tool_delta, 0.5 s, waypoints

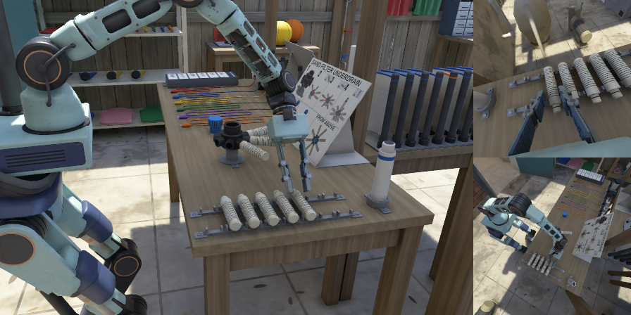R 164 475 874, 15 77 -62, -97 0 -23, 34. Base. Camera 534, 1 42 91, 100 -2 0

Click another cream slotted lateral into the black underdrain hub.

R501500536500500500500
